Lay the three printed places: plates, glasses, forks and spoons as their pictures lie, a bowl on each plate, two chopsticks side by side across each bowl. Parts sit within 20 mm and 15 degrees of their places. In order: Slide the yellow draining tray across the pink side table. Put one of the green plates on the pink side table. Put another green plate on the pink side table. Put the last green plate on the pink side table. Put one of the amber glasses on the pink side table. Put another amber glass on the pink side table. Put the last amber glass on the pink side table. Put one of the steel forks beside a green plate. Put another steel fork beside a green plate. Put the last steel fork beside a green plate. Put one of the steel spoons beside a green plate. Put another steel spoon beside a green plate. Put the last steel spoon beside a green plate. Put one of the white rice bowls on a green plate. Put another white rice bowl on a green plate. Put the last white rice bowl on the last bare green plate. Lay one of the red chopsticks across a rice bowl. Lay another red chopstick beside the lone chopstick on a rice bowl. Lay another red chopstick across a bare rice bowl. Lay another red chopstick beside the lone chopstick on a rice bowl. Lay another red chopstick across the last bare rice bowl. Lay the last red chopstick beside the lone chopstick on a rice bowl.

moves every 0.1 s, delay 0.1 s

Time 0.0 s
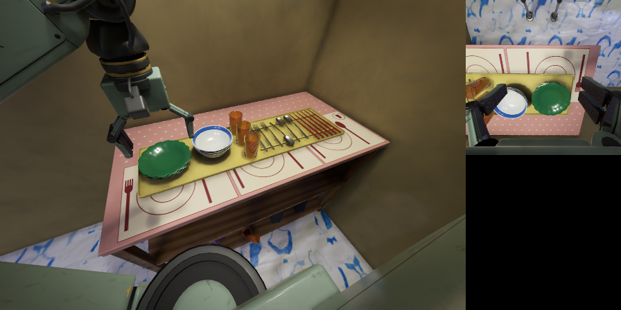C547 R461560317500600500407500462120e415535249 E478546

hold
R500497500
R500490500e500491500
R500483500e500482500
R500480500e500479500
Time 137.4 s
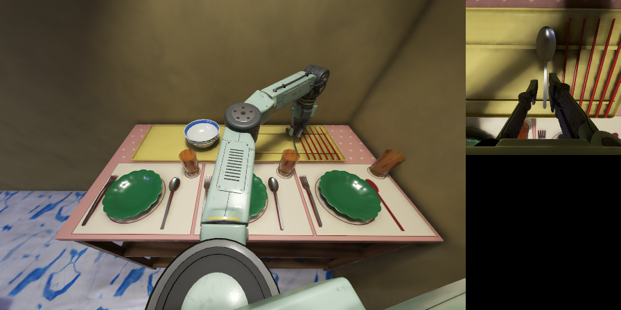C547 R575616396500600499600500500020e508564337 E486547

R502507500
R503514500
R503520500500501500500
R502521500
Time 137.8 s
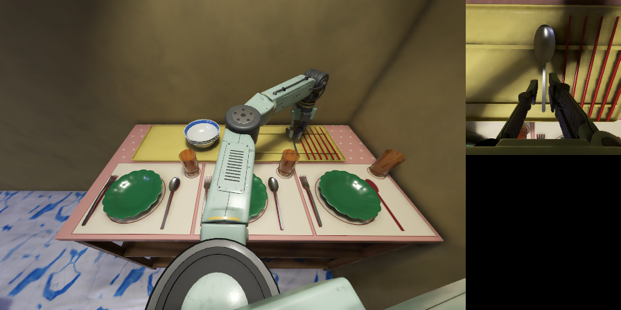C547 R576620396500600500600500500020e508566337 E486547

R501517500
R500512500e498502500
R499506500
hold
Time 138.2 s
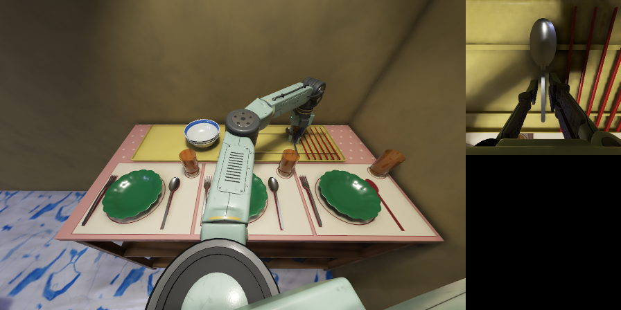C547 R576626396500600500600500499020e508569338 E486547

hold
hold
R500500500500500500480
hold
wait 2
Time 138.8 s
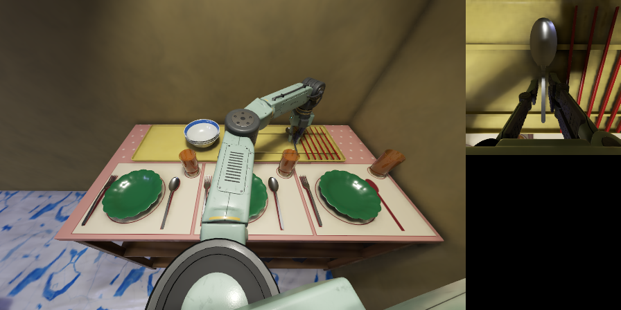C547 R576626396500600500600500499016e507569338 E486547

hold
hold
hold
hold
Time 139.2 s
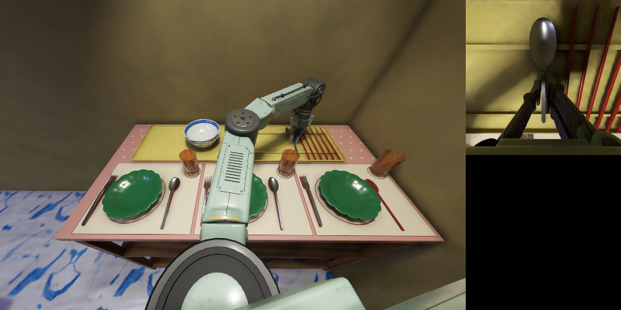C547 R576626396500600500600500499007e507569338 E486547

R500495500
R501487500
R506478493
R516473481
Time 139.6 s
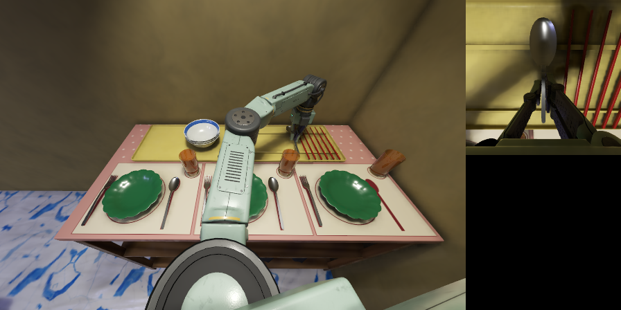C547 R576623396500600500600500499007e508567338 E486547

R526475468
R533483459e509487497
R537490453e512490497
R538495452e516494497
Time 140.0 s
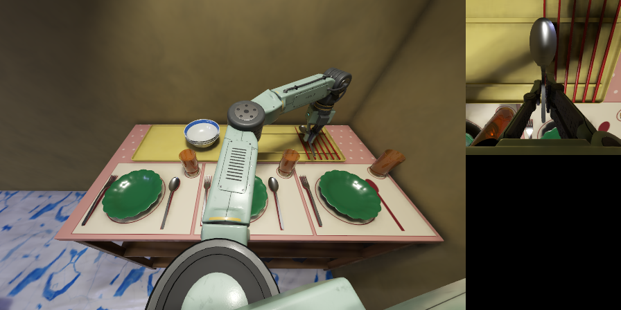C547 R588614381500600500600500499007e510562337 E486547

R539499452e518497496
R539500453e522498495
R538500453e525499494
R538499452500500500500e527499492
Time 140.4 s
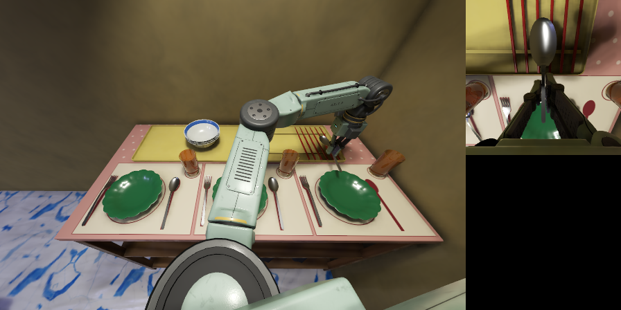C547 R605613360500600500600500499007e517560335 E486547

R537499453e529497490
R538500452e531500489
R538501453e533501487
R539502452e534501484
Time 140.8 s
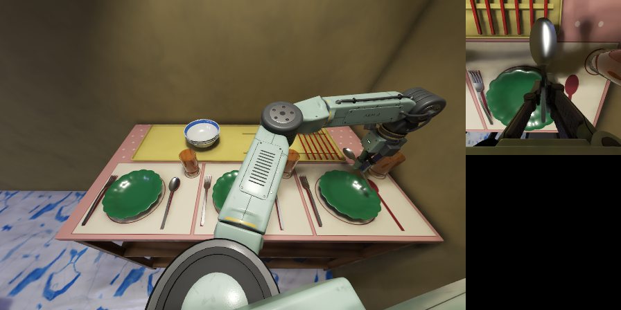C547 R621613339500600500600500499007e530560330 E486547

R537503454e535501482
R534504458e533501481
R526510469
R515518482
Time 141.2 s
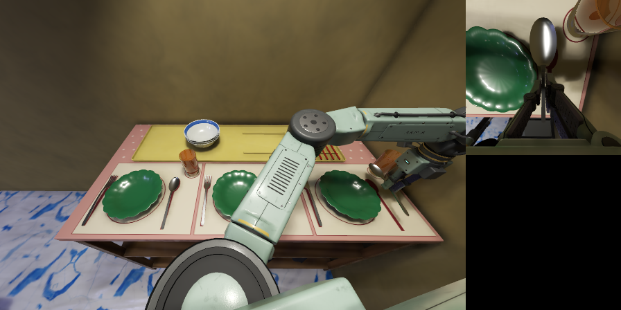C547 R636615320499600500600501499007e545560323 E486547

R505524493
R501528498
R500525500
R500518501
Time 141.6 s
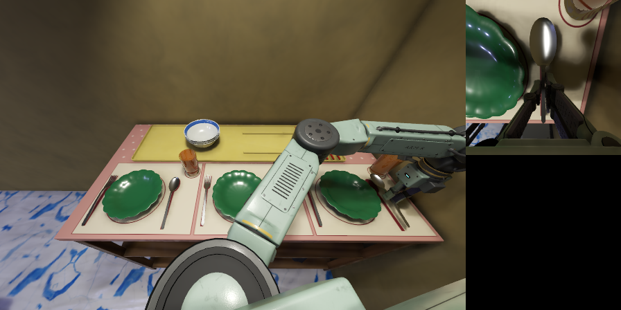C547 R639625317500600500600500499007e549565321 E486547

R500509500e498502501
Re499498500
hold
hold
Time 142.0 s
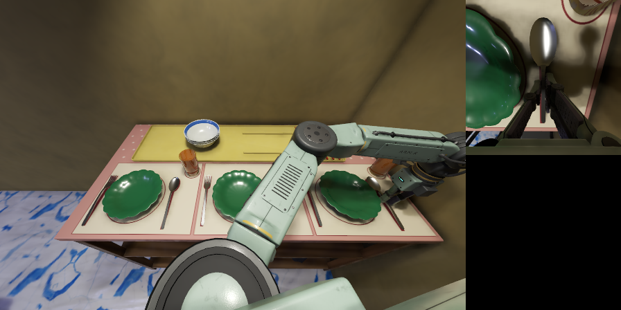C547 R639629317500600500600500499007e549567322 E486547

hold
R500500500500500500513
hold
hold
hold
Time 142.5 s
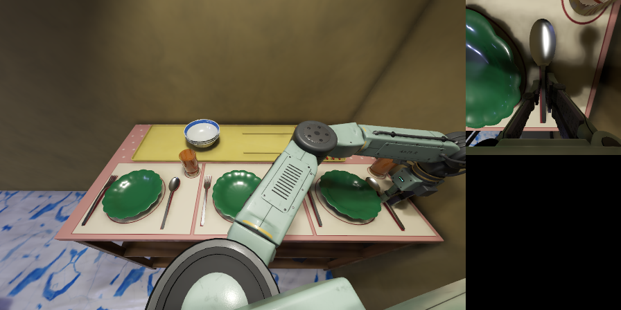C547 R639629317500600500600500499014e549567322 E486547

hold
hold
R500494500
R500484500
R496468502500499500500
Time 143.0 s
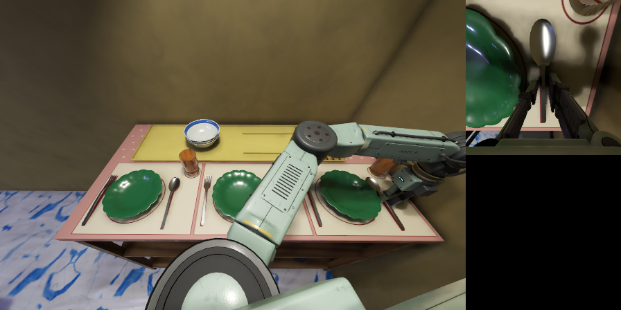C547 R639628317500600500600500499020e549567321 E486547

R490453503500497499500e490474502
R480448507500494498500e479469507
R468451510500491498500
R456461514500489497500
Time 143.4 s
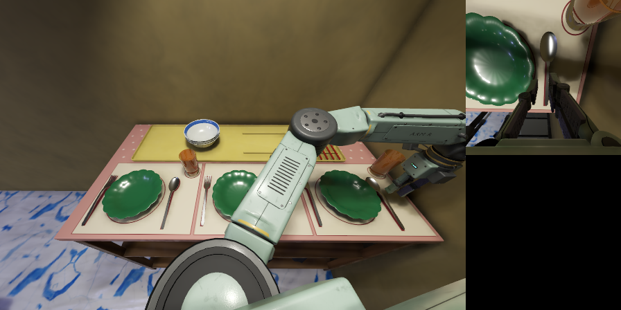C547 R635610319502600500600498504020e544557323 E486547

R449471516500487496500
R444479518500486496500e438486518
R443485518500485497500e438486512
R442490518501485497500e436491508
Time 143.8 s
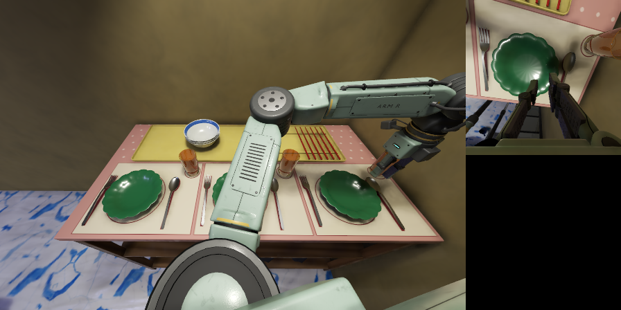C547 R614596325508600502597492522020e520550331 E486547

R442494518501485497500e435495504
R442496519501485496500e435498500
R439498520501484496500e433500495
R441501518501484497500e437502490
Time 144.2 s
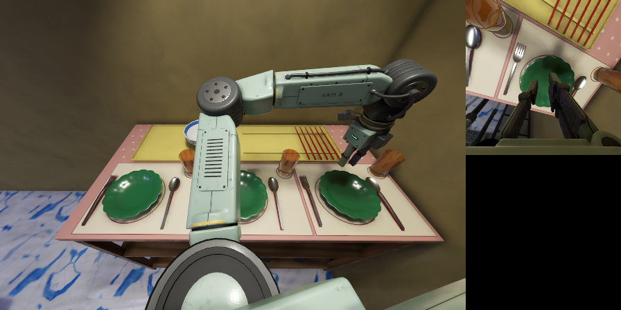C547 R588593333513599507589485543020e491547333 E486547

R440501519502484497500e438503485
R441500519503485497500e440505481
R440500519503485497500e443506477
R441501519502485497500e447507474
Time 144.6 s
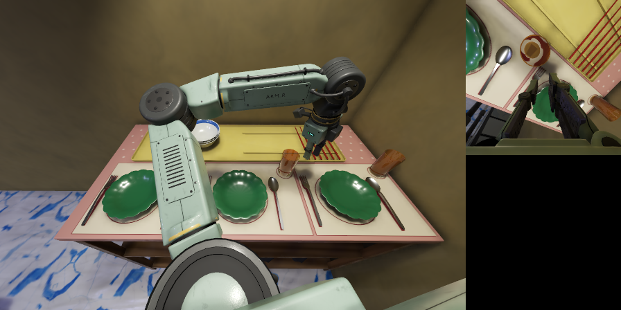C547 R562593342517598514575478562020e463548327 E486547

R440500519503484498500
R440500519503484498500
R441500519503484498500e457510466
R440501520504484498500e460509463
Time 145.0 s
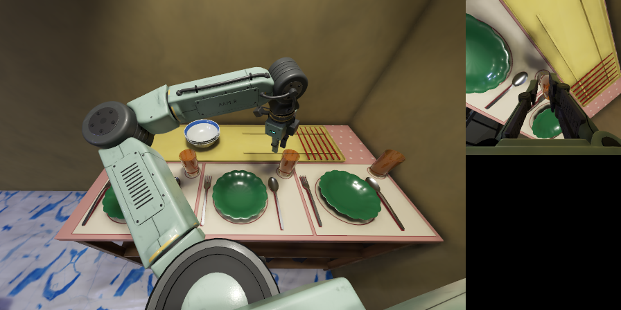C547 R537593350517596522558472576020e441553315 E486547

R441500519504485499500e464509463
R440500519504485499500e469510464
R441501519504485499500e473511465
R440502519505484499500e476510464
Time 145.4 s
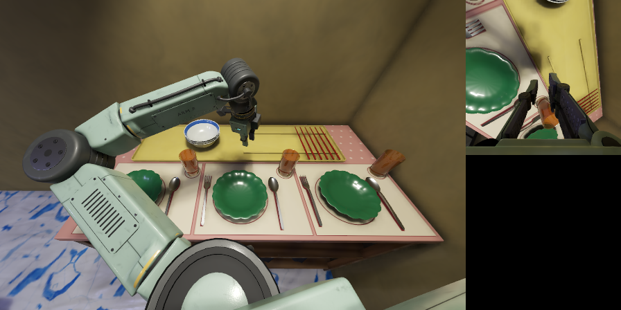C547 R511593358514594531538466586020e424557299 E486547

R442502518504485499500e481509468
R441503519504485499500e484509470
R441505519505484500500
R445508517505485500500
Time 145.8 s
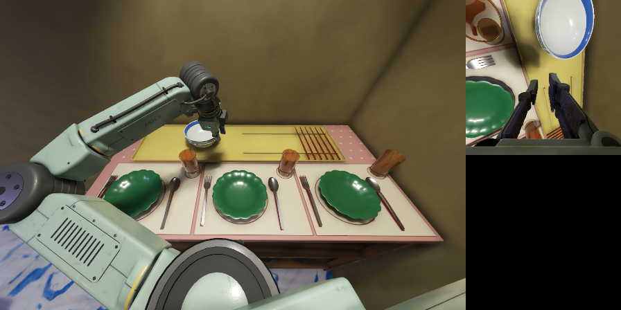C547 R485594366508592539517460590020e415562284 E486547

R457512513504489500500
R473517509502493501500
R488520504e497507494
R499516501
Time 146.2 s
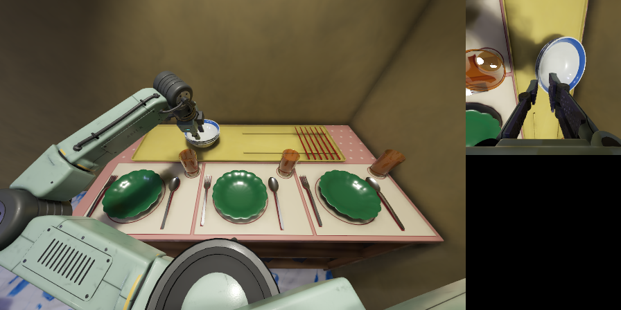C547 R465599372501589545501455589020e411568276 E486547

R501507500
hold
hold
hold
R501507503500500500494
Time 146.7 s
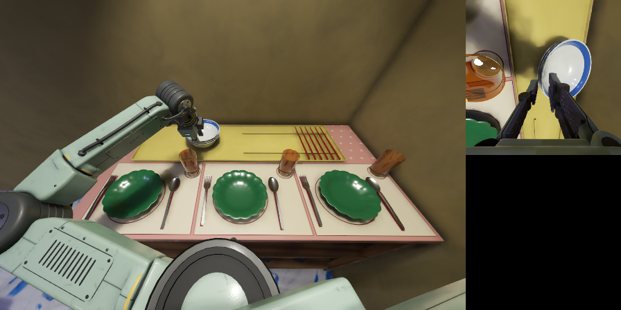C547 R465603373500589545501455589020e411569276 E486547

R501514506
R501516507
R501512506
R501508505
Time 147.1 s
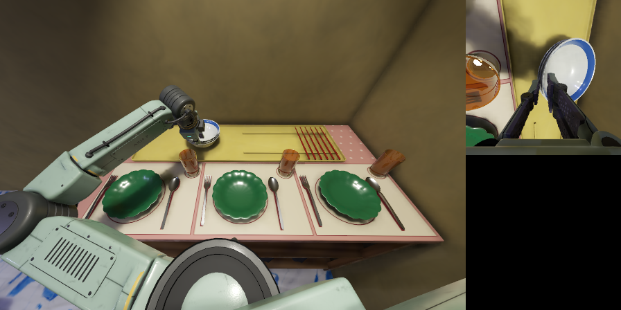C547 R465608375500589545501455589014e411572278 E486547

R500507503
R499504502
hold
hold
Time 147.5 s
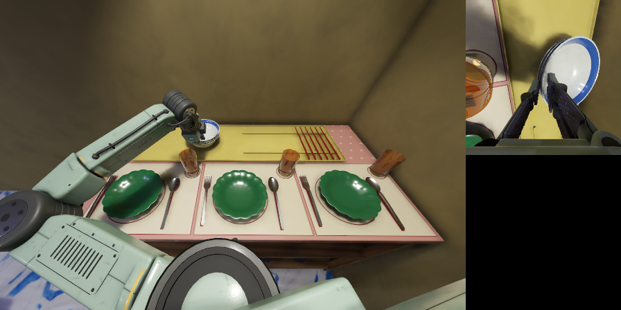C547 R465611376500589545501455589014e411573278 E486547

R500500500
R500500500500500500486
R500501499
hold
R500501500
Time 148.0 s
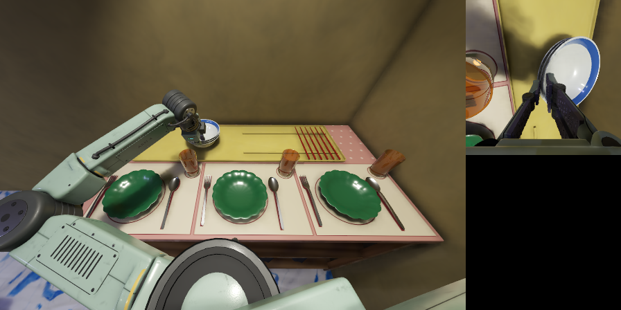C547 R465611376500589545501455589008e411573278 E486547

hold
hold
hold
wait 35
R500494500
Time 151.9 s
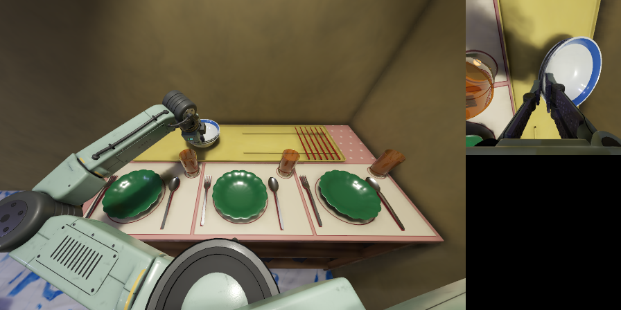C547 R465611376500589545501455589008e411573278 E486547

R500488500
R500485500e500490499
R500486500
R500491501
